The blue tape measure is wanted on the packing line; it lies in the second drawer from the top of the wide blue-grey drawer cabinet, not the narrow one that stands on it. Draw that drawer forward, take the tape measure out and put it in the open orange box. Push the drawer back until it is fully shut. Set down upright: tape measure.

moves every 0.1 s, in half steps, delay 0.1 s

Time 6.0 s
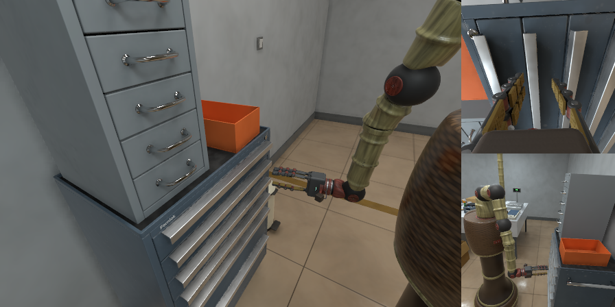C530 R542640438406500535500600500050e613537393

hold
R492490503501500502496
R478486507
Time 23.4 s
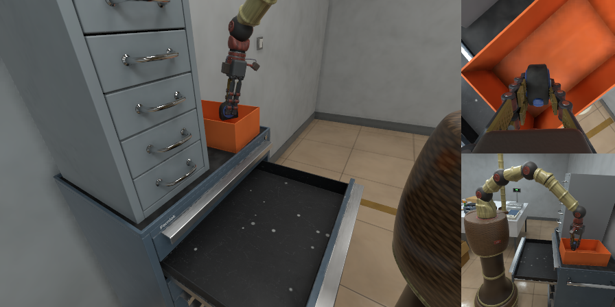C530 R495578463479597491463501593031e567449401

R505570497
R503548498
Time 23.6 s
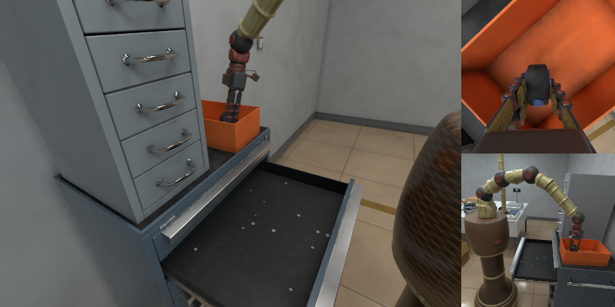C530 R495585463479597491463500593031e566454402

R505534497
R503524498
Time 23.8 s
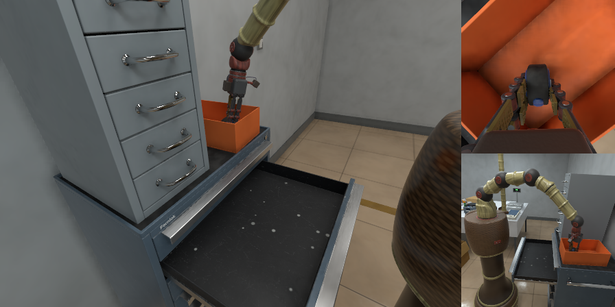C530 R495588463479597492463500593031e565457403

R503518498500500500529
R502512496
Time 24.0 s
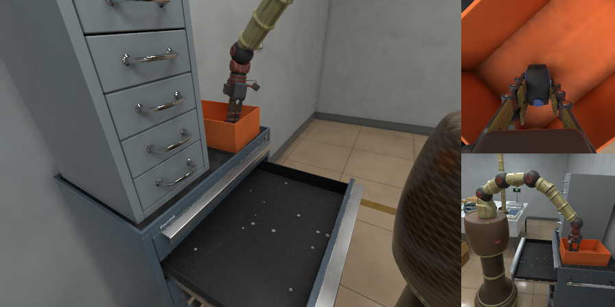C530 R496591463479597492463500593031e565459404

hold
hold
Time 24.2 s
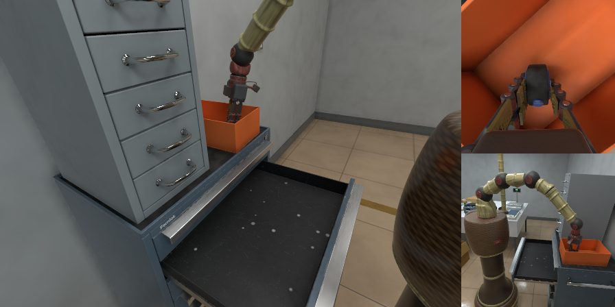C530 R495592463479597491463500593041e565460404

hold
R503494498
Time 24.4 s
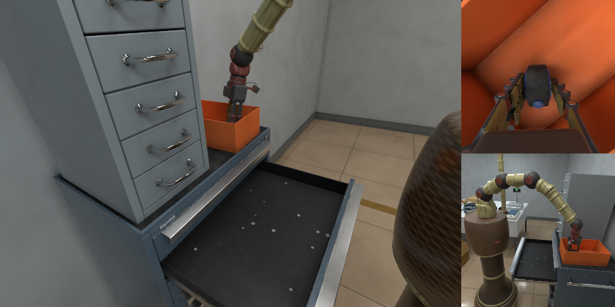C530 R495592463479597491463500593058e565460404

hold
hold
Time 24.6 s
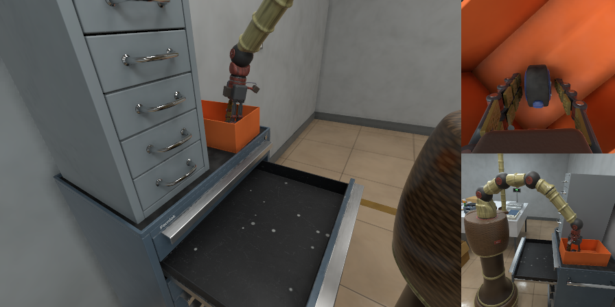C530 R495592463479597492463500593060e565459404

hold
hold
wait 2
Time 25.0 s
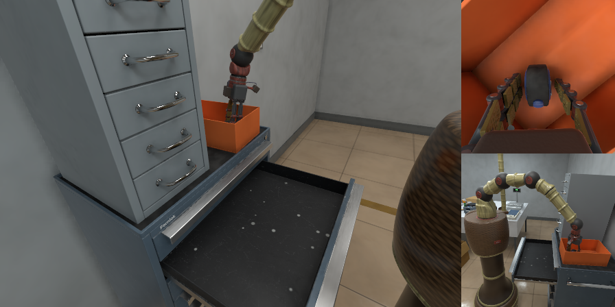C530 R495592463479597491463500593060e565460404

R505494497
hold
hold
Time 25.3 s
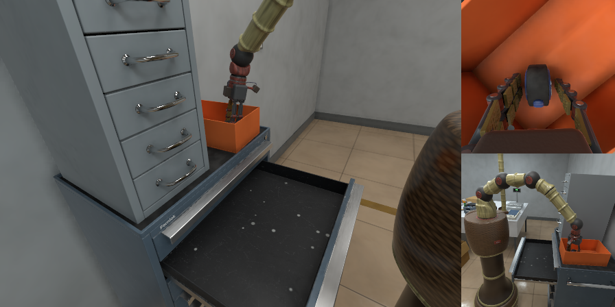C530 R496591463479597492463500593060e565459404

hold
R503482498
R503464498
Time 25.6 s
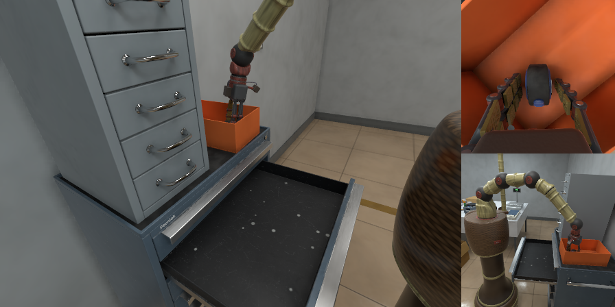C530 R496591463479597491463500593060e565459404

R502434499
R504414495
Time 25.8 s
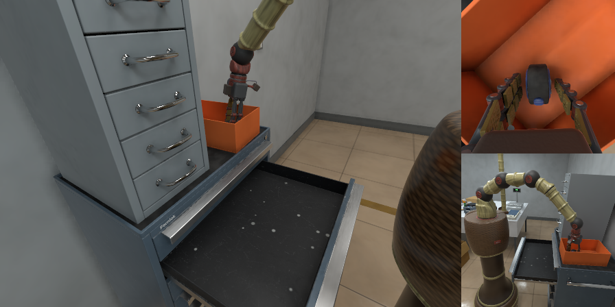C530 R496587463479597492463500593060e566455403

R503392498
R508382497
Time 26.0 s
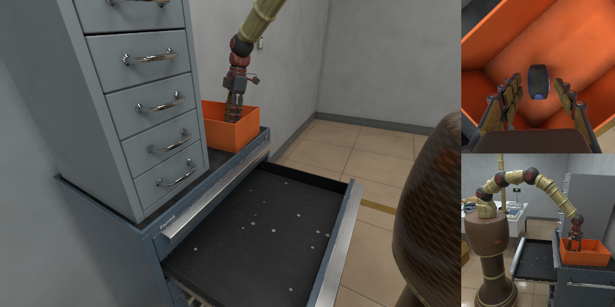C530 R496576463479597492464500593060e568448401

R530388502497508502500
R559404507492518503460
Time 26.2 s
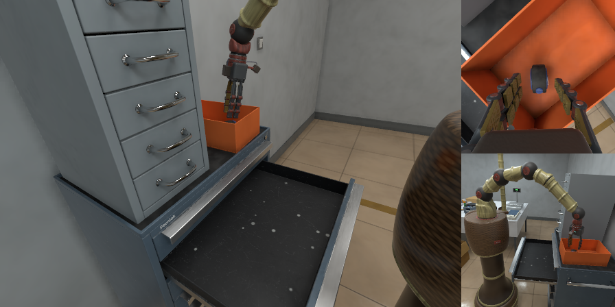C530 R496567463479597492464500593060e571441398

R594442509486528504460
R611476507484534505460
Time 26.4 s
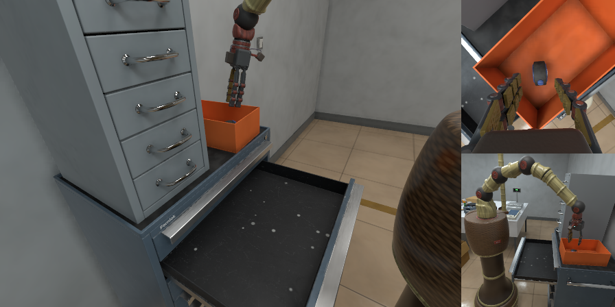C530 R503558464477597491471502596060e577434398

R617508494483536506500
R612522478483538506500
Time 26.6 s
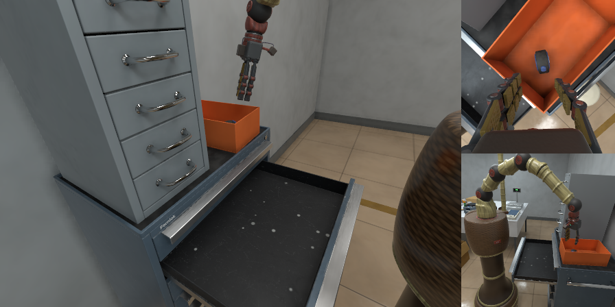C530 R514558465473596489483507598060e584431399

R603534457484538505460
R596542443484536505460
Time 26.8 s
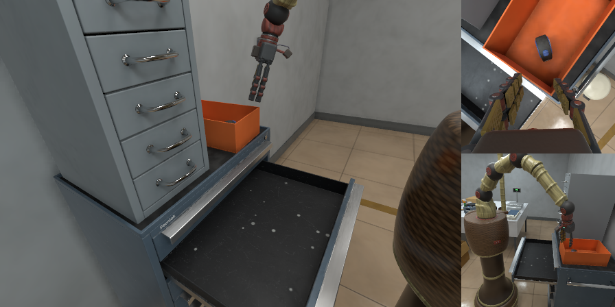C530 R525560463469594487496513599049e590428399

R594548435484536505460
R592548436484536505463
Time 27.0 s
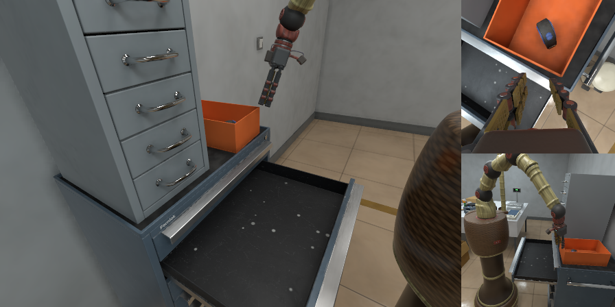C530 R537566455465592486511519598028e595426398

R594550435482536505500
R593548438483536506500
